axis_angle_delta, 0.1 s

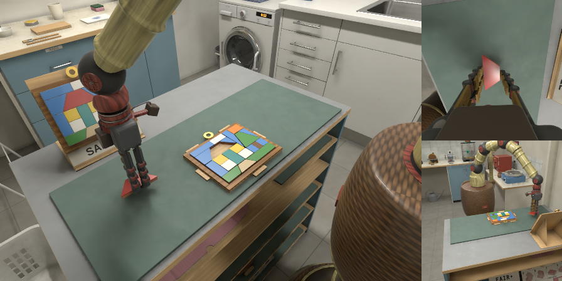R 637 287 63, 1 0 -100, 96 -27 0, 42. Camera 205 543 545, 46 -62 -63, -82 -57 -4

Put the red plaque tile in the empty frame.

position: -2.0 -5.1 1.2; rotation: -0.04 0.05 1.00 1.0; gripper: 3.8
